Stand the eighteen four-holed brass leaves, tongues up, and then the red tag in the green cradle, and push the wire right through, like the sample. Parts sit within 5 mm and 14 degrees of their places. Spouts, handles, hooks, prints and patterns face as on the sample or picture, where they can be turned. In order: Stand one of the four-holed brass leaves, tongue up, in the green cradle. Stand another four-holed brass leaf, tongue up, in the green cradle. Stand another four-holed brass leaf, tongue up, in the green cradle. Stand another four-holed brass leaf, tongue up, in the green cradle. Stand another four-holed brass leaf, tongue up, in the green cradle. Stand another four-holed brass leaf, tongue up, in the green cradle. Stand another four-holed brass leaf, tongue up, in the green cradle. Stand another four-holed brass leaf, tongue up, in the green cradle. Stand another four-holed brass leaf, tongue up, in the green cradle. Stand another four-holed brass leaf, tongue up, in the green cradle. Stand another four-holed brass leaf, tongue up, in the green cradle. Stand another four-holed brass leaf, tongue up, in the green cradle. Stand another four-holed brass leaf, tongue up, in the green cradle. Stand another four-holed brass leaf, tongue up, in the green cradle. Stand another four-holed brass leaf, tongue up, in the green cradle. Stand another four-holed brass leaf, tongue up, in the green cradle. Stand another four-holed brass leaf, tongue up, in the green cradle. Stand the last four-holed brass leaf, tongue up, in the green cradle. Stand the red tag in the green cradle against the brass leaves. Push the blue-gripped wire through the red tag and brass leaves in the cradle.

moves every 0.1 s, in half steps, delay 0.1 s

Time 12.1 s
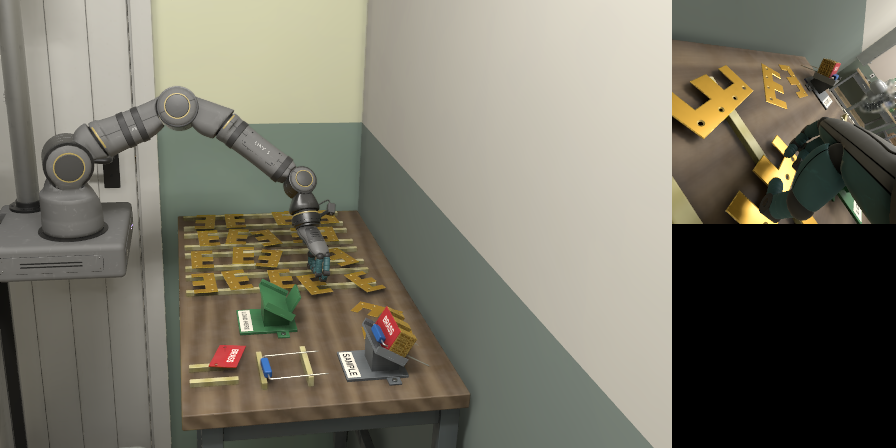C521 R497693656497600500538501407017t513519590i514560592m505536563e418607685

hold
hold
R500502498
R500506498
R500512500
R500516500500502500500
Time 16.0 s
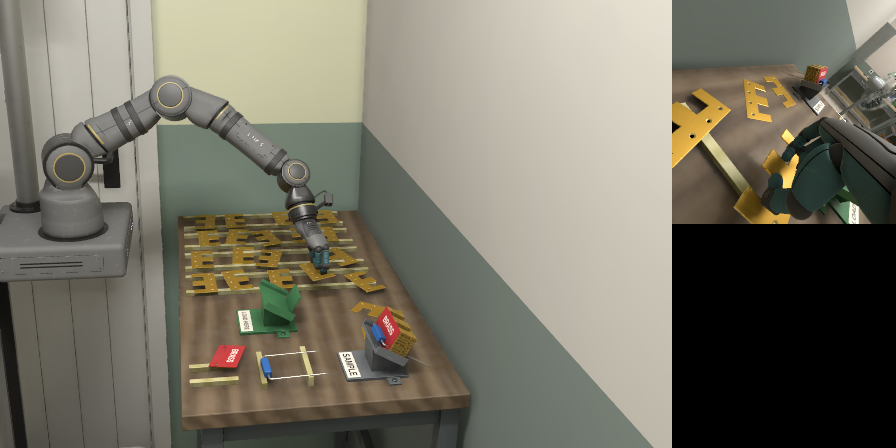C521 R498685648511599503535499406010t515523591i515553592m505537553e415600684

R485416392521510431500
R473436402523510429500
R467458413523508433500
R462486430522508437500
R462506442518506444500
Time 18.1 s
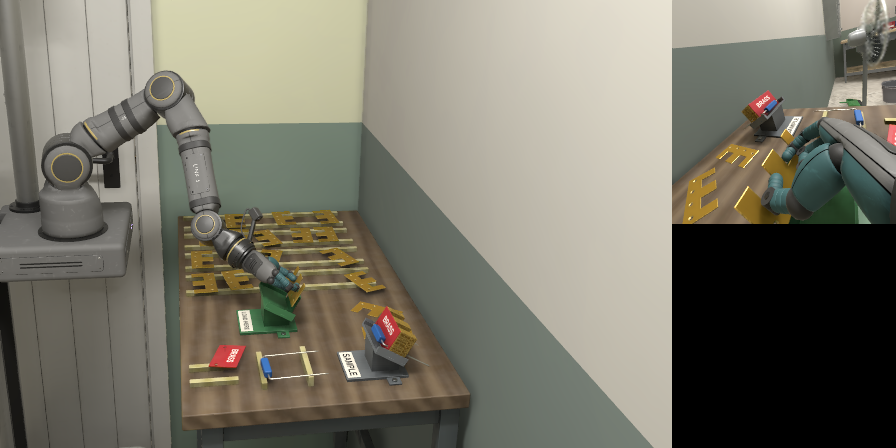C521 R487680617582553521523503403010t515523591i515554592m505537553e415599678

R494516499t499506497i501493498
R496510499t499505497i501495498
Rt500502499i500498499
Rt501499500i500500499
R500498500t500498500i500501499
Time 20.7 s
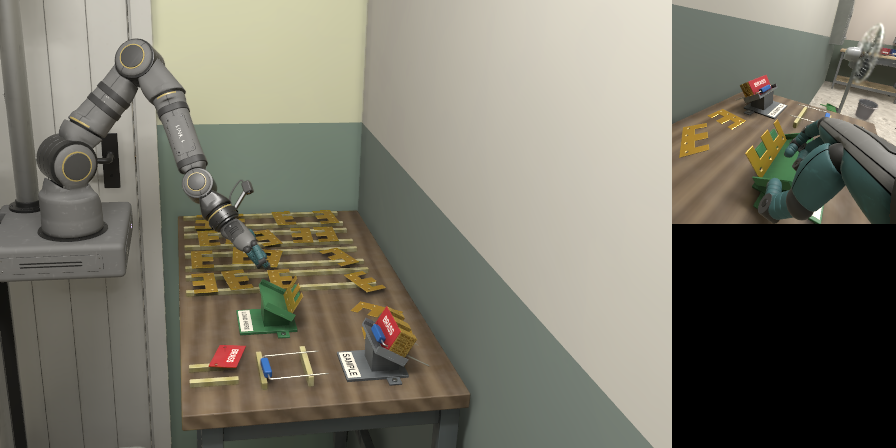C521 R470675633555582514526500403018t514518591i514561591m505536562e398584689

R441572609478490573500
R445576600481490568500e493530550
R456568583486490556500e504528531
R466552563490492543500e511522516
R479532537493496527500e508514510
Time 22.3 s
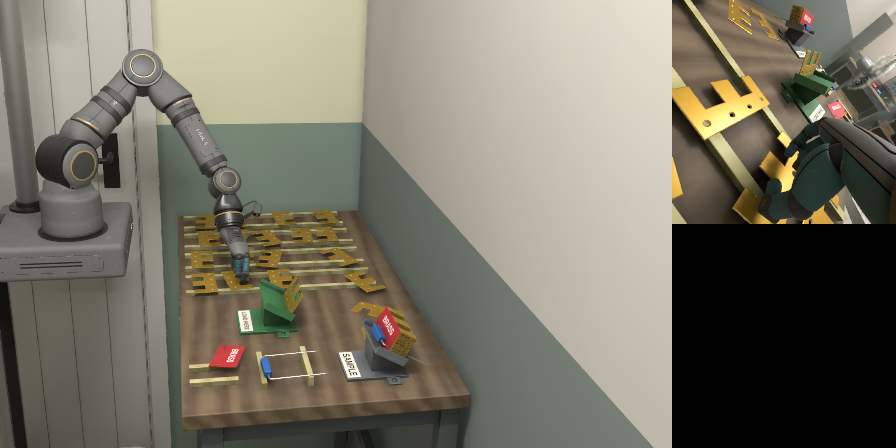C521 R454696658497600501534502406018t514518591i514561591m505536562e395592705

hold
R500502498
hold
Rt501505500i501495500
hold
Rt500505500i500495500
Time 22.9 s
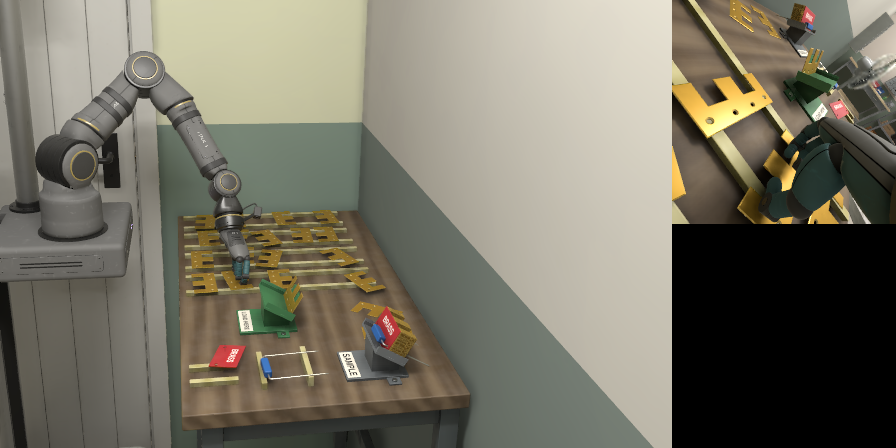C521 R454697658497600501534502406015t514520591i514558591m505536562e396593706

Ri500495500
Ri501495500
Rt500498500i500499500
Rt500500499i500498499
Rt500502498i500498498m500500498
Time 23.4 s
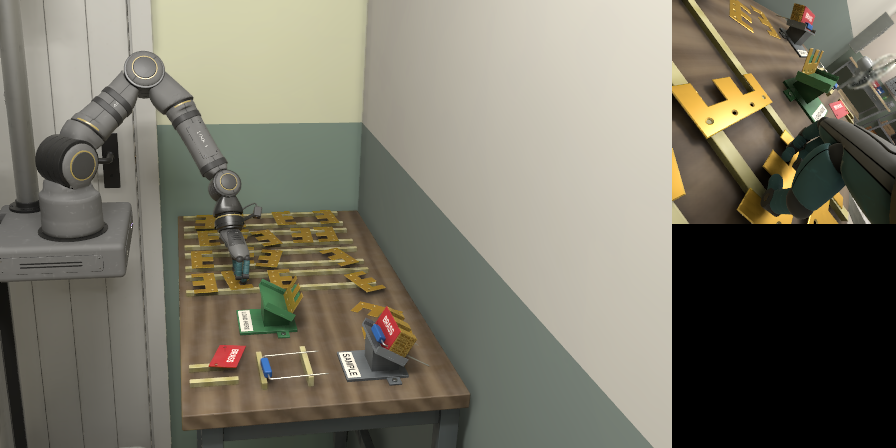C521 R454697658497600501534502406011t514522591i515554592m505536562e396593706

R500498500m500500497
R500494500t501504499i501496499
R500488498i501495499m500500497
R500482498t500505498i501494498
R500476498t500506497i501493497m500500497
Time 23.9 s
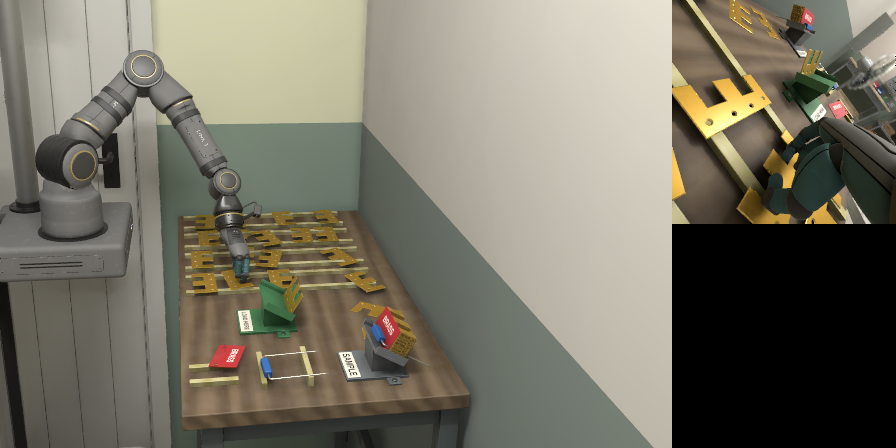C521 R454696658497600501534502406010t515523591i515553592m505536558e395592705

R500474498
R500476498
R500482498m500500498
R500486500
hold
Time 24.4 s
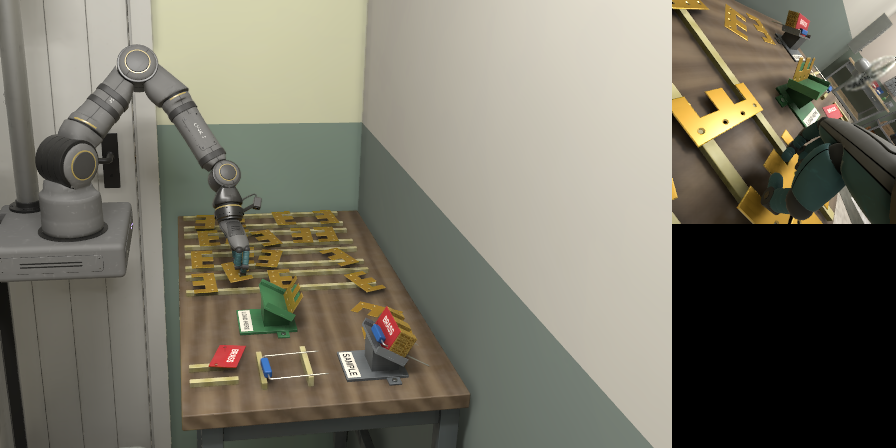C521 R454691658497600501534502406009t515523591i515554592m505536555e393589704

Ri501492497m500501498
hold
R502500498
hold
R503498496
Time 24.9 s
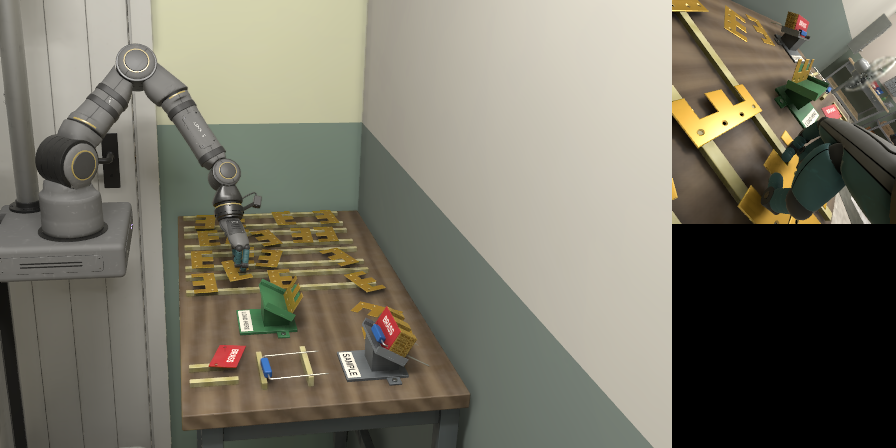C521 R454691658497600501534502406010t515523591i515554592m505537553e392589704

R503494494500500498500
R511482482502502490500
R524464468504504478500
R543442445507506465500
R558420425509506451500
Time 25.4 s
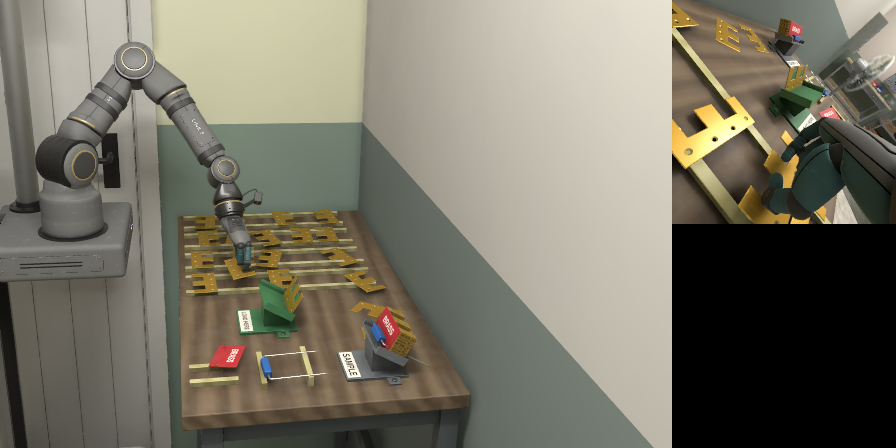C521 R457687655505600502533500406010t515523591i515554592m505537553e392587703

R570412407511508439500
R581416393515510430500
R588442386516512424500
R593476381518512422500
R585504390518510426500e600556445
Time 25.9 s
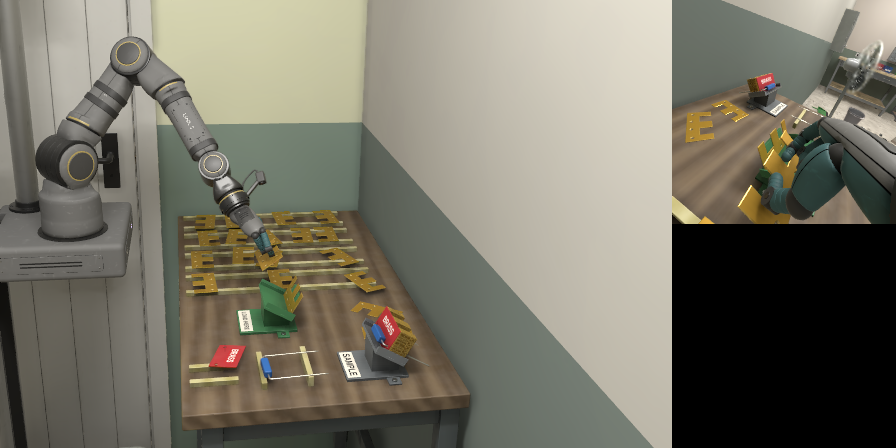C521 R475670634552585510525496403010t515523591i515554592m505537553e394583694

R572518406516508438500e595566446
R553520433513506454500e572560460
R532516459509504471500e544542471
R516510481505502485500
hold
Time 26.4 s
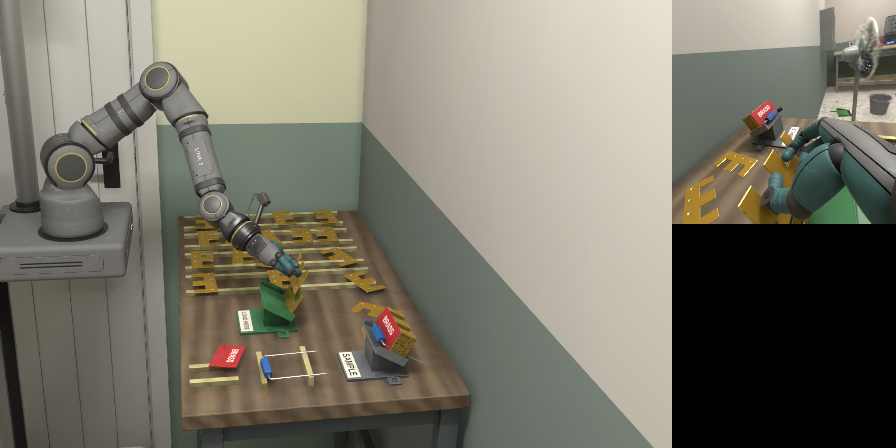C521 R489672617580558514519498402010t515523591i515554592m505537553e411595684

hold
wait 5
R502500500
hold
Rt500506498i502492495
hold
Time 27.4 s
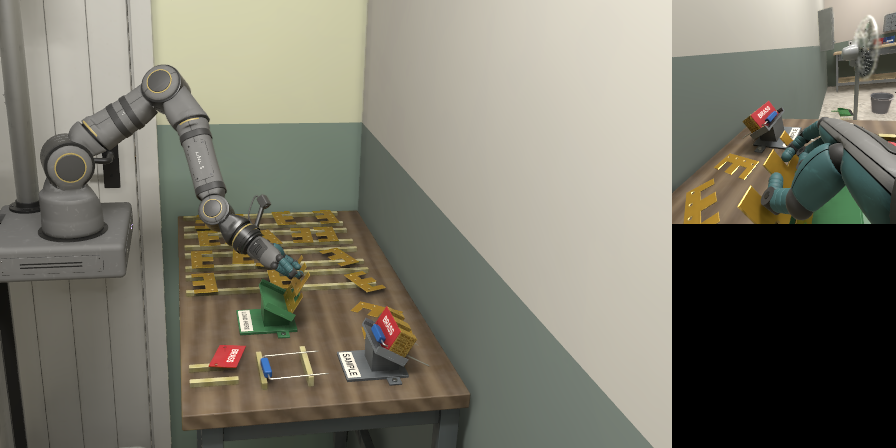C521 R490673617581557514518498402010t515523591i515554592m505537553e412596684

hold
R498504500
R496512499
R492524499500502500500
R491532496
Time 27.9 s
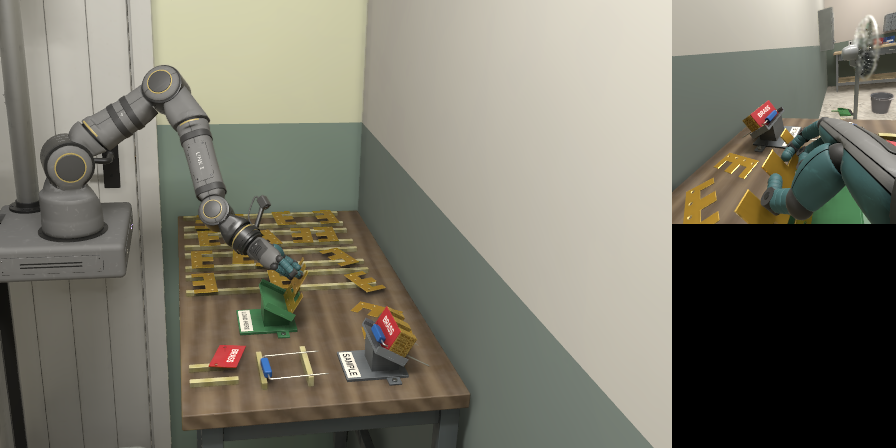C521 R489674617581557514518498402010t515522592i515553591m505537553e413597684

R487538495
R487538495
R489532496
R492524499
R496514499
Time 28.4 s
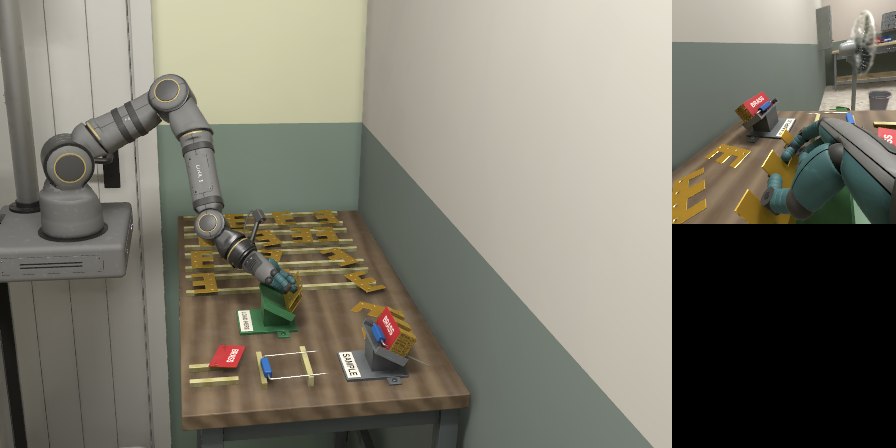C521 R487681616581557513518497402010t515522592i515553591m505537553e416602684

R498508500t500505498i500495498
Rt499502499i500498499
Rt499499500i501500500
Rt499498500i500501499
R500500502t500497500i500502499
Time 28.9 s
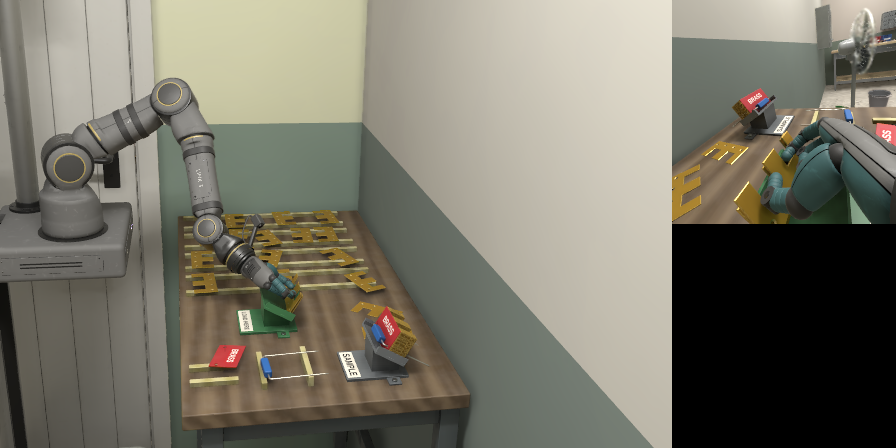C521 R486683616581557513517498402010t515523591i515554592m505537553e417603683

Rt500496500
Rt500495500i500505500m500500501
Rt499497500i499505501m500499505
Rt499499500m500500505
Rm500500505
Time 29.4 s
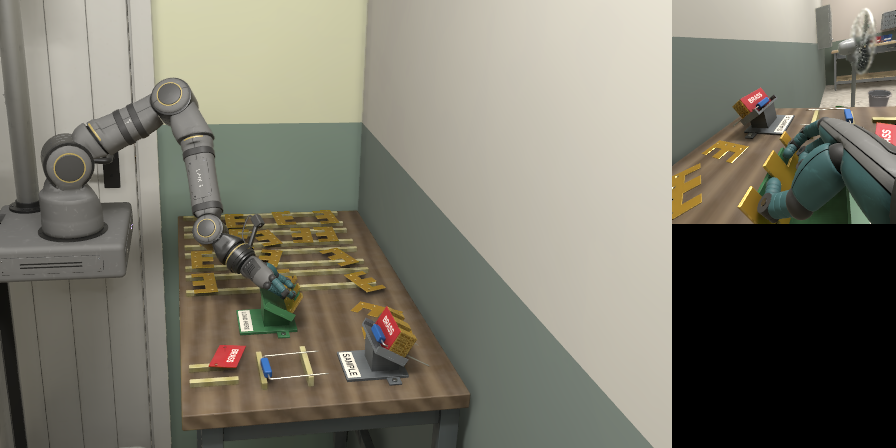C521 R486683616581557513518497402018t514517591i515559591m505537554e417603684

Rm500500505
hold
Rm500500503
hold
hold
R494494499
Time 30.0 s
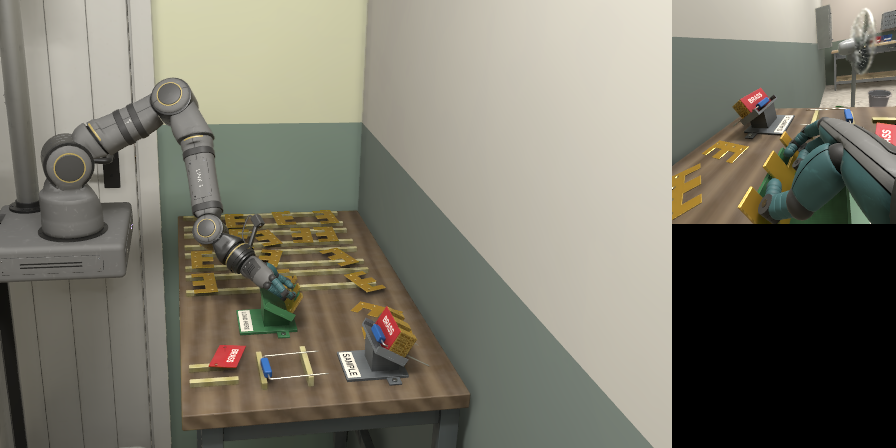C521 R486683616581557513518497402018t514517591i514560592m505537562e417603684

R488488498
R480478496502500502500
R476474500503500505500e482468501
R480470511506500509500
R487470526511500518500
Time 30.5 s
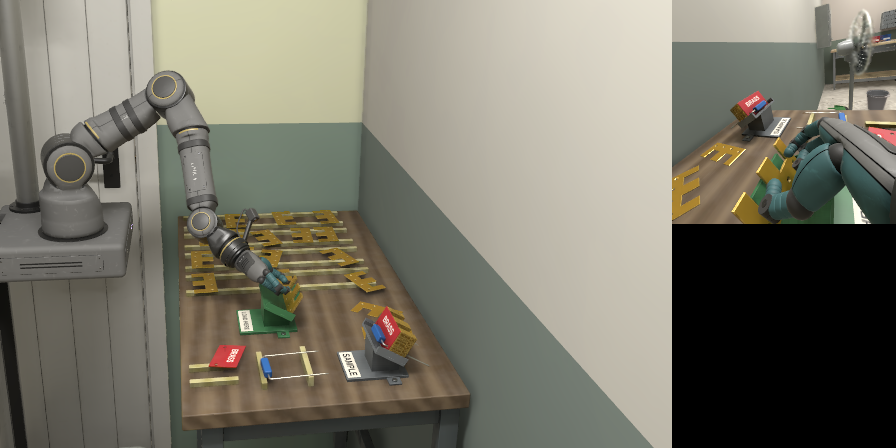C521 R483680616580558514518499402018t514517591i514560592m505537562e414599683

R495468548515498529500
R498470567519496542500
R498484589519492552500
R495500603517490560500
R488528618510488569500
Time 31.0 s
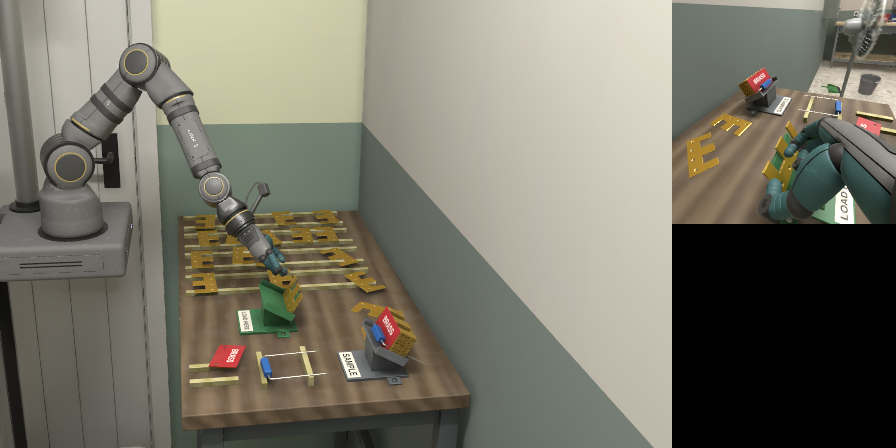C521 R481675630561576524518516403018t514517591i514560592m505537562e402584680

R485548625500486575500
R487556624484484576500
R492554612471484572500
R501556584461486556500
R510558555459490537500
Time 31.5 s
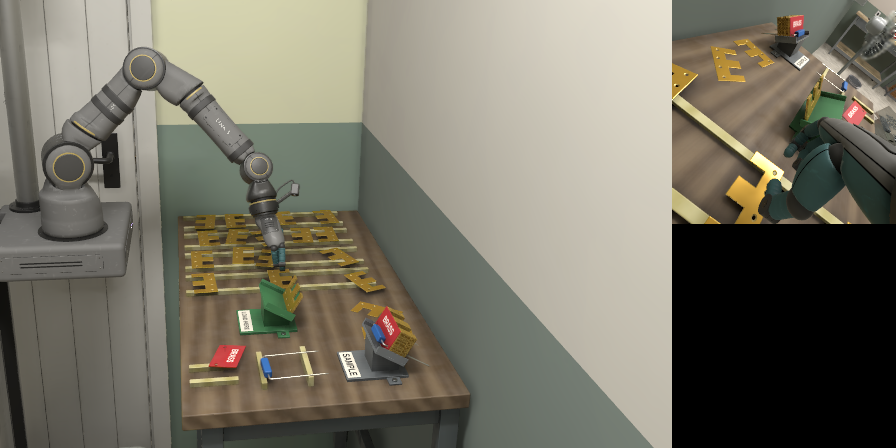C521 R477686656511598519518517403018t514517591i514560592m505537562e403585680

R513548527468494521500
R510530512480498509500
R504512503491500502500
hold
hold
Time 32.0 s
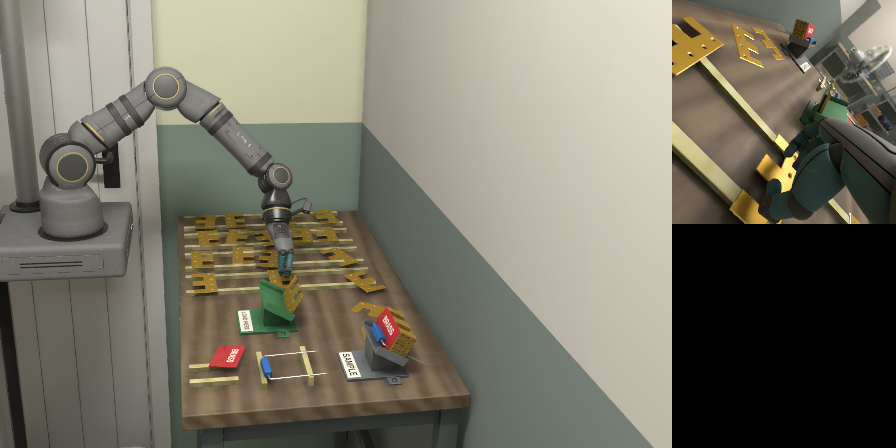C521 R478694661497600501520501402018t514517591i514560592m505537562e411597690

hold
hold
hold
R501498496
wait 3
R500500500
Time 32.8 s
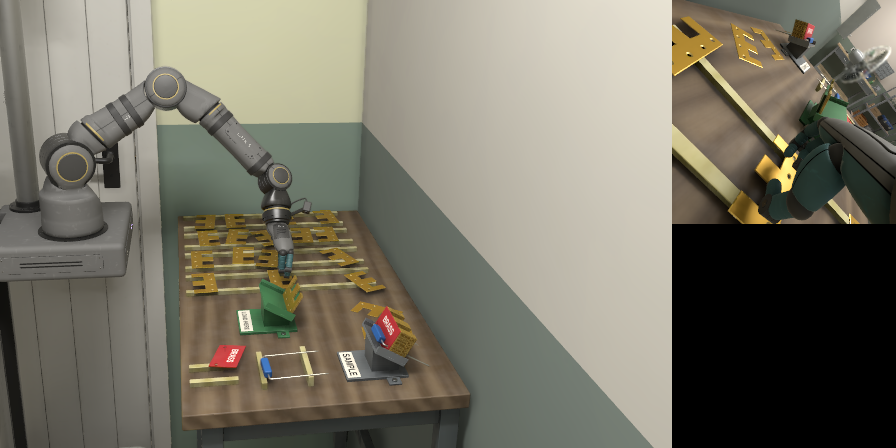C521 R478694661497600501520501402018t514517591i514560592m505537562e411597690

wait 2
R500504500
R498508500
R498514500
R498516500
R500516500
R500512500
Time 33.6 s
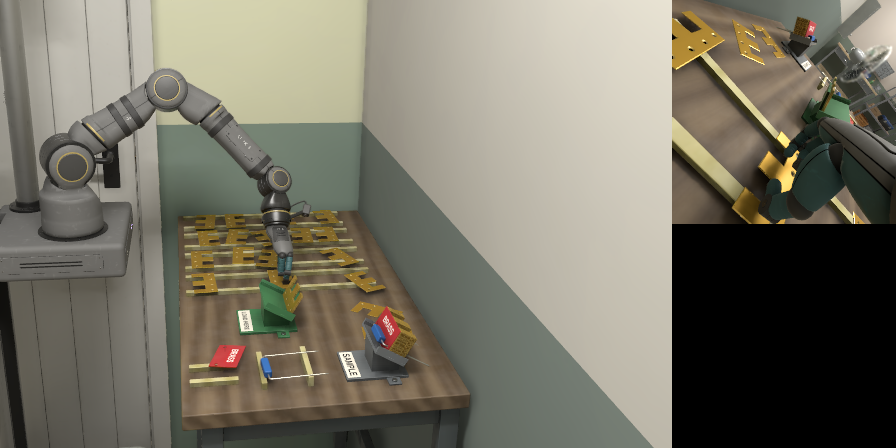C521 R478696661497600501520501402018t514517591i514560592m505537562e411598691

hold
hold
R500500498
Rt500506500i500495500
hold
Ri501495500
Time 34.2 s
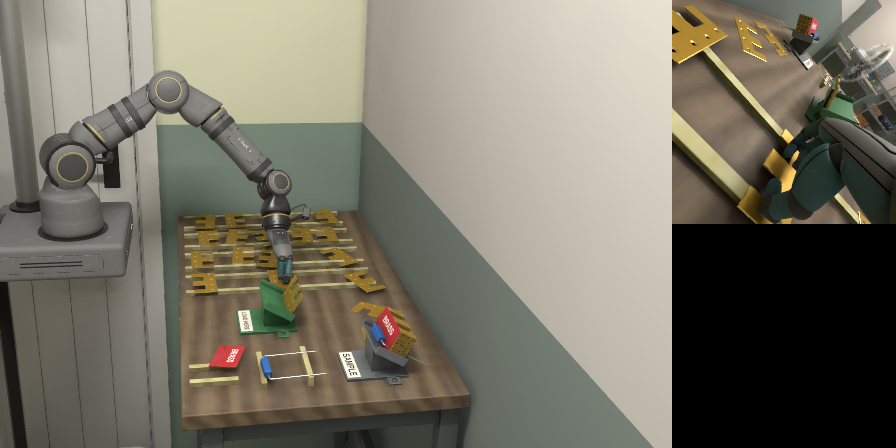C521 R478698661497600501520501402017t514518591i514559592m505537562e412599691

Ri501495500
Ri501495500
Rt500498499i500499499
Rt500501498i500497498m500500498
Rt501502498i500498498m500500497
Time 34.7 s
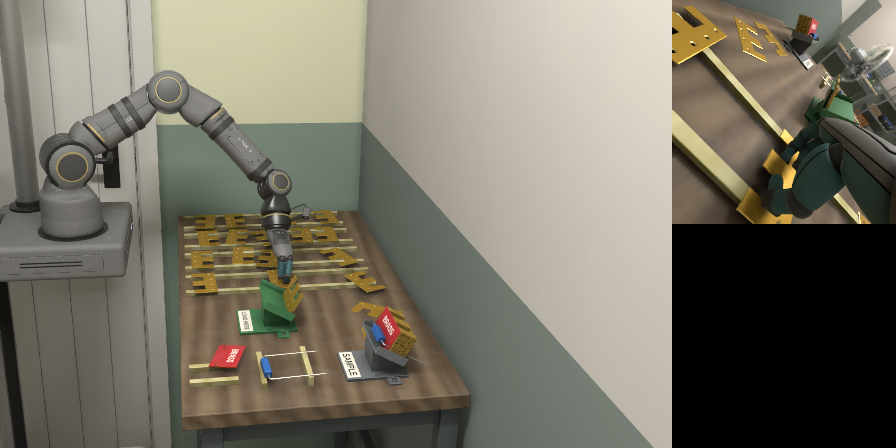C521 R478697661497600501520501402011t514522591i515553592m505537562e412599691

R500498500t501504499i500496499
R500494500t501504499m500500497
R500488498t500505498i501494498e498490489
R500482498t500506497i501493497m500500497e494486489
R500476498t500507497i501492497
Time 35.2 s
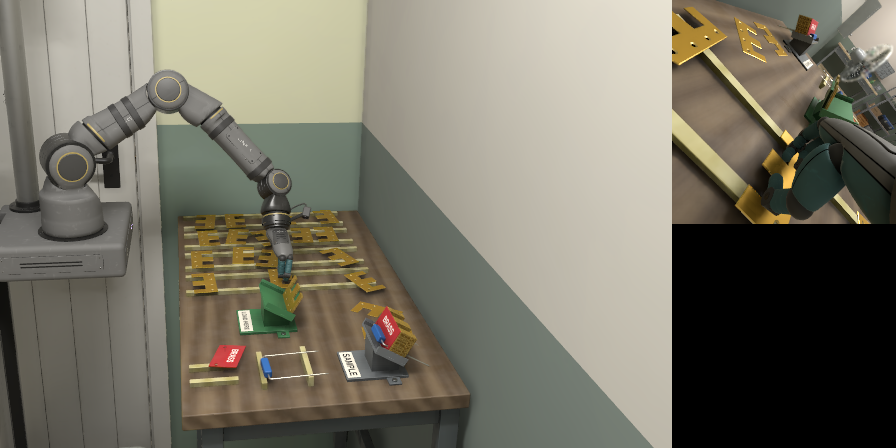C521 R478697661497600501520501402010t515523591i515554592m505537558e412599690

R500474500
R500474500m500500498
R500480498
R500486498500498502500
Rt500506497m500501498
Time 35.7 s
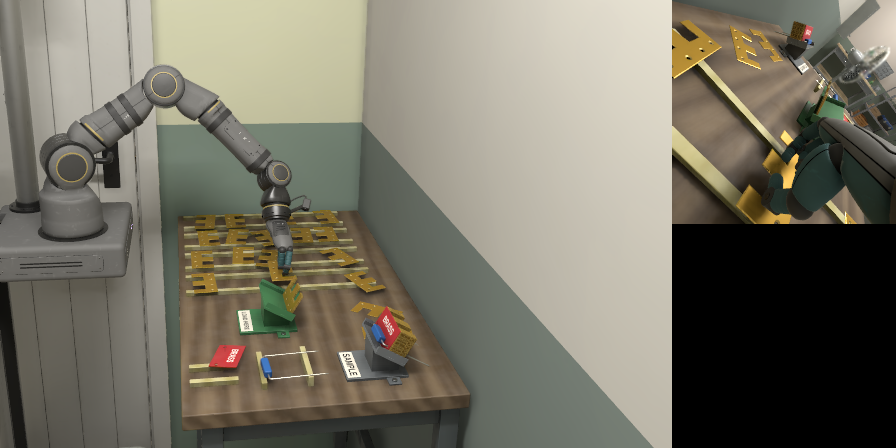C521 R478692661497600501520501402010t514523591i515553592m505537555e410596689

hold
hold
R500498500504500499500
R500492498508500499500
R502480498519496497500
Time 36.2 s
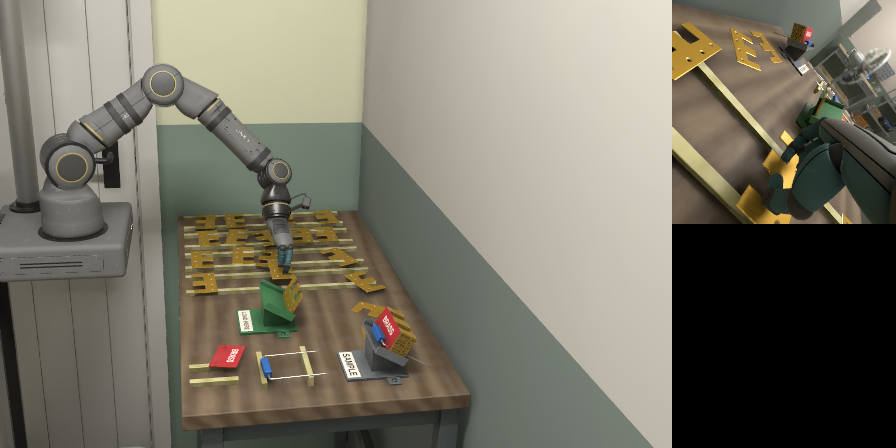C521 R478691661497600502521502402010t514523591i515553592m505538553e410595689

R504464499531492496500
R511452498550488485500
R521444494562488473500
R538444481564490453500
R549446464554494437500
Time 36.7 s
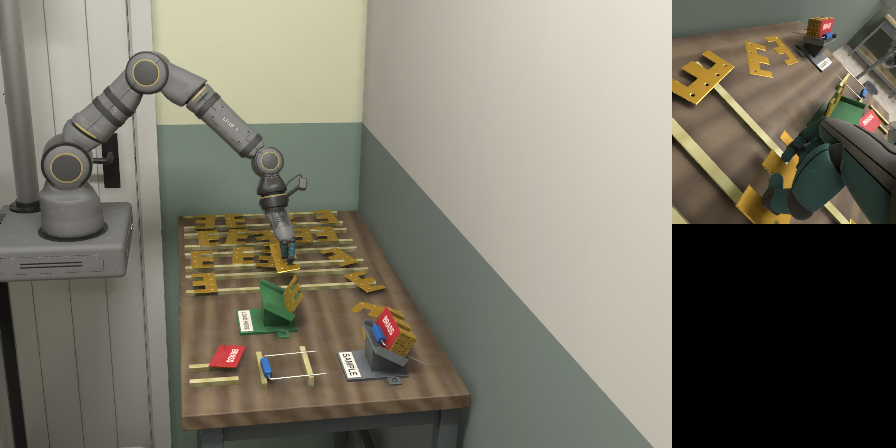C521 R481682662506594533529530409010t514523591i515553593m505538553e405586677

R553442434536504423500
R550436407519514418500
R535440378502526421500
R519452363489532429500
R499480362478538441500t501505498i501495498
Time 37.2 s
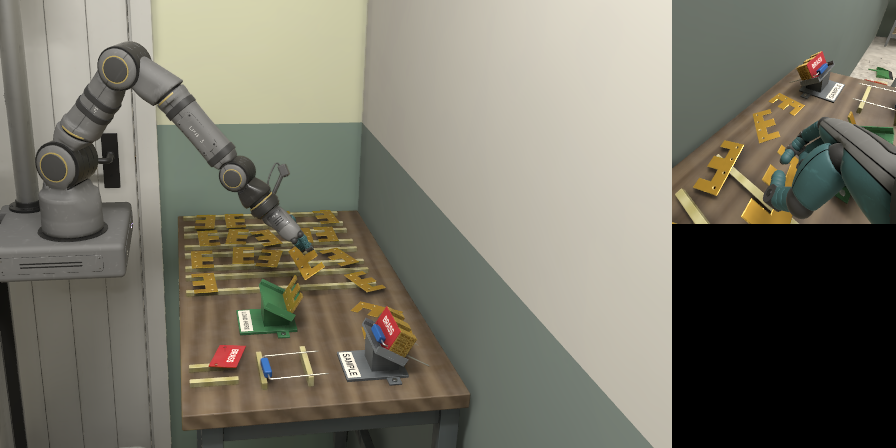C521 R492669644556568547541526413003t514527589i516547590m505538553e397580659

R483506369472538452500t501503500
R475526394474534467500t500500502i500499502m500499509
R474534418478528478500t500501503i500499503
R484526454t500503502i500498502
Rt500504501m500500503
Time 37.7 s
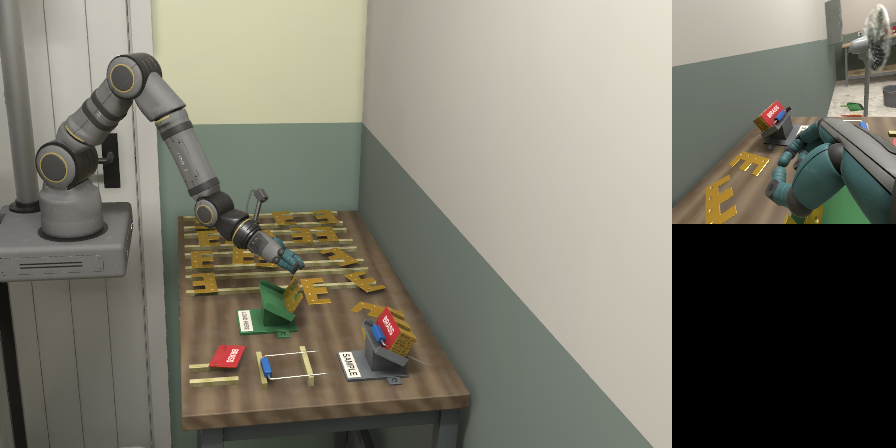C521 R490671619583553518522500402000t515530590i516544591m505537561e402584656

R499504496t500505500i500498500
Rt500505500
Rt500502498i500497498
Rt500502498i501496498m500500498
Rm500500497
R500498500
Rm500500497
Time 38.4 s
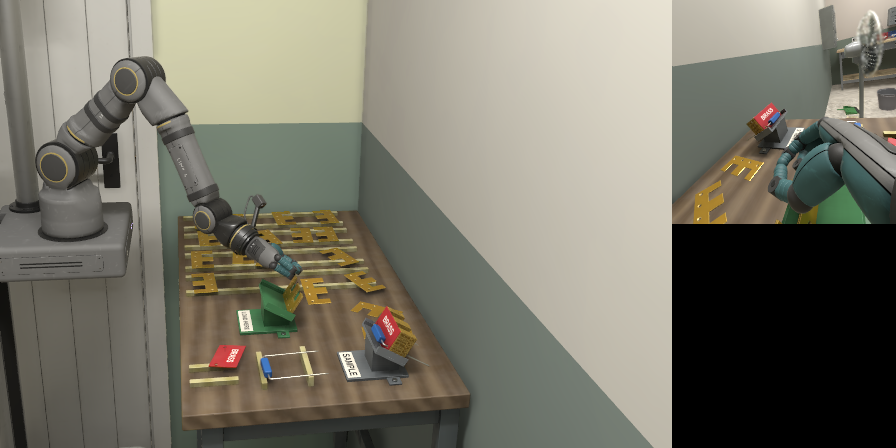C521 R489672618584552516520499402000t515534590i517542592m505536560e404586655

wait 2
R504500503502498500500t500502499i500498499
R508498510503496505500t500498500i499503500m500500501
R522496524506490511500t499490500i498512500m500500503
R536496545511484518500t500486500i498518500m500500502
R552506571517476532500t499487501i498515500m500500502
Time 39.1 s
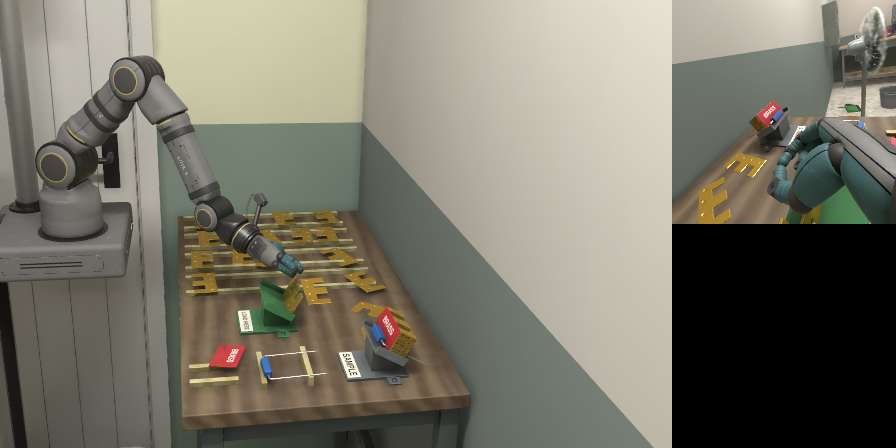C521 R490671619582554519522501403000t514531590i516546592m506536559e403585656

R560518592520470544500t500492501i499508500m500500502
R556536602516468558500t500497500
R544552602510468565500
R526558590501474571500
R511556571491482574500e553558565
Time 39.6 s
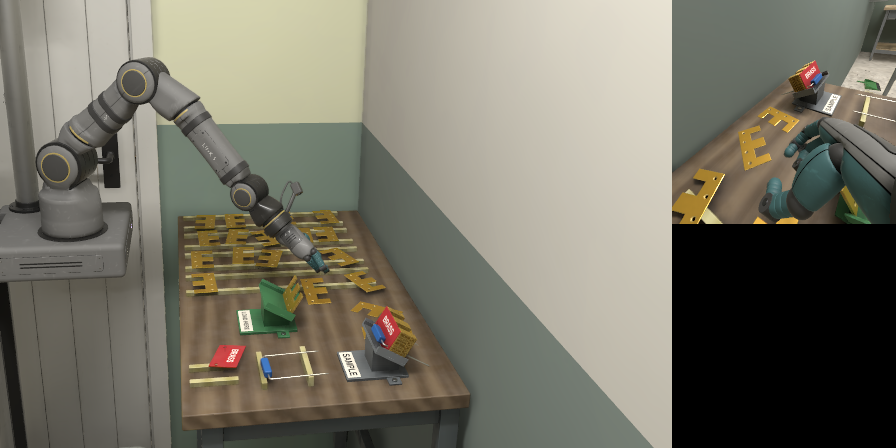C521 R501678639553574541538523410017t514518591i514561592m505536562e407588660

R497552548476494573500e554570573
R489550526463504568500e550582568
R486546508459510556500e544586559
R486542497462512542500
R489530494473510526500
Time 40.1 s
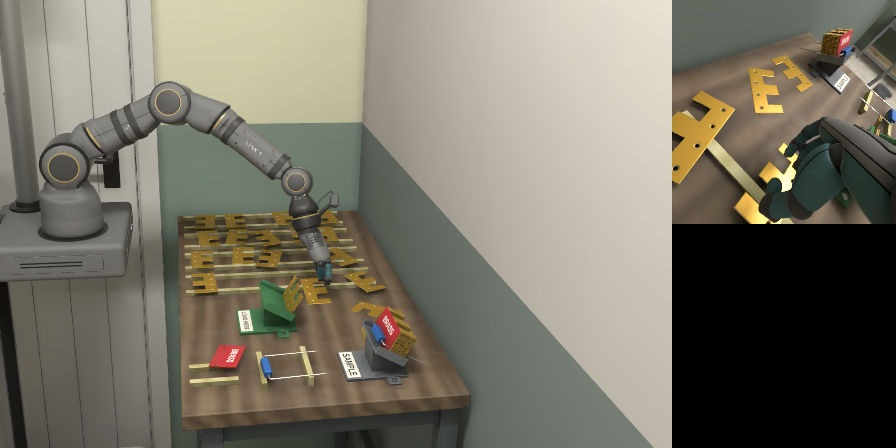C521 R500690649506596528528525407017t514518591i514561592m505536562e419603674

R493518495483506513500
R496508497493504505500
hold
hold
hold
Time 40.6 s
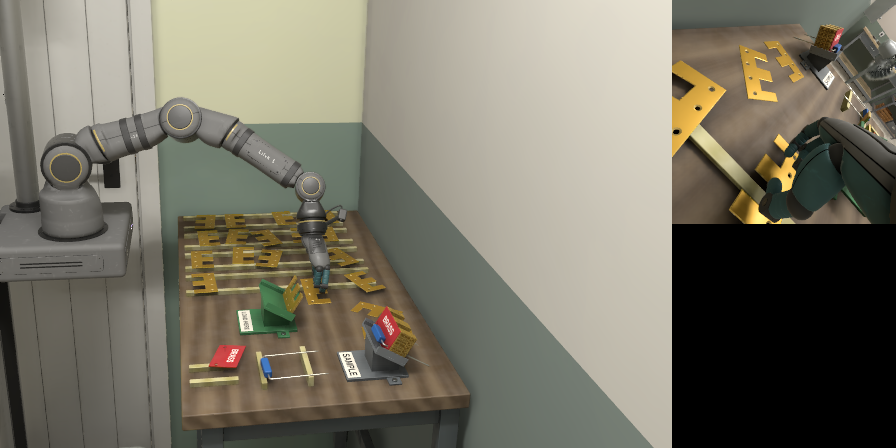C521 R498695648495599515521516403017t514518591i514561592m505536562e422612678

R500502500500498502500
R500506500497498504500
R500512500
R500516500497500504500
R498516502
R498514502
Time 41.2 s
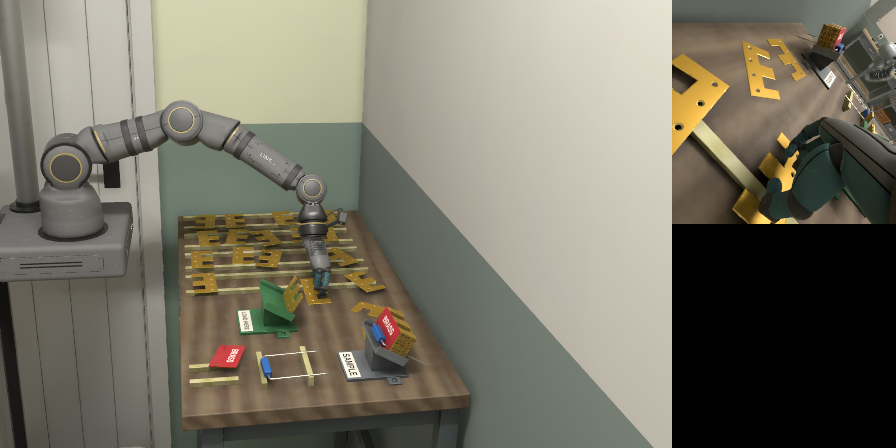C521 R498696648493599514521515403017t514518591i514561592m505536562e422614678

hold
hold
Rt500503500i500497500
Rt501505500i501495500
Ri501495500
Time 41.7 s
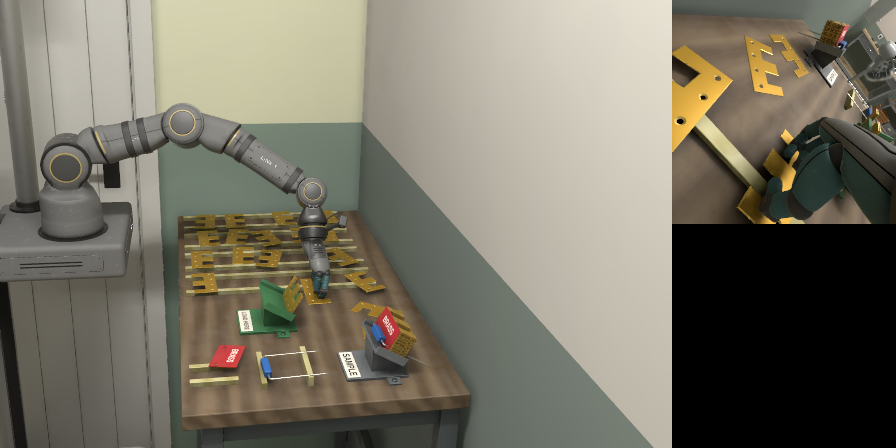C521 R498698648493599514521515403016t514519590i514559592m505536562e423615678

Ri501495500
Rt500502500i500495500
Rt500498500i500499500
Rt499499499i500498498
Rt500502499i501497498m500500498
Rm500500497
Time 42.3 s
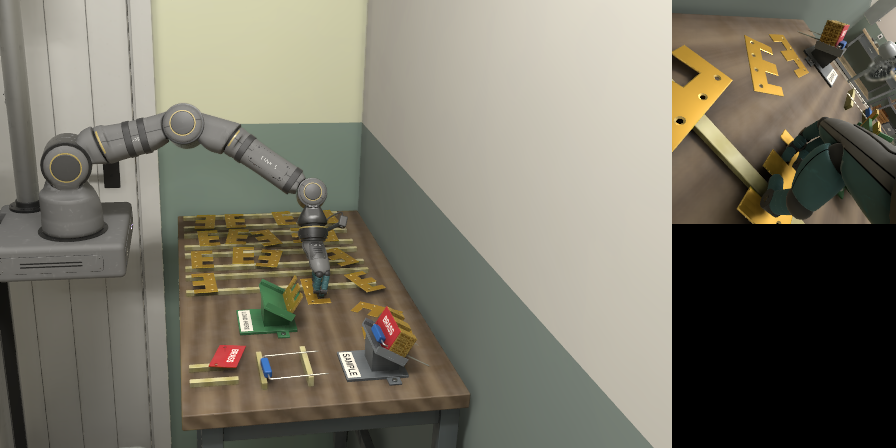C521 R498698648492599514521515403011t514522590i515553591m506536562e423615678

R500496498t500504499i500497499
R500492498t500504499i500495499m500500497
R501484496t501505498i501494498
R501478496t500506498i501493498m500500497
R501474496i501492497
